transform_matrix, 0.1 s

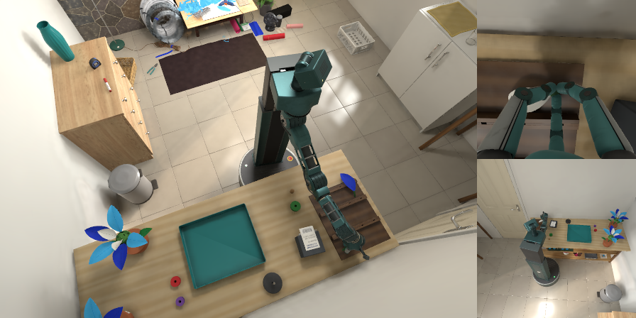R 709 209 38, 23 4 -97, -27 -96 -11, 7, tips 0 -9 153, 8 4 153, -15 9 154. Base. Camera 731 -372 1478, -40 6 -92, 16 99 -1
matrix: 0.937 -0.267 0.225 0.709 -0.284 -0.958 0.045 0.209 0.204 -0.106 -0.973 0.038; gripper: 0.007; thumb: 0.000 -0.009 0.153; index: 0.008 0.004 0.153; middle: -0.015 0.009 0.154
base: 0.000 0.000 0.000

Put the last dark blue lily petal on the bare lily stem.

matrix: 0.937 -0.266 0.225 0.709 -0.283 -0.958 0.044 0.209 0.204 -0.105 -0.973 0.054; gripper: 0.000; thumb: 0.000 -0.007 0.152; index: 0.006 0.004 0.152; middle: -0.009 0.006 0.152
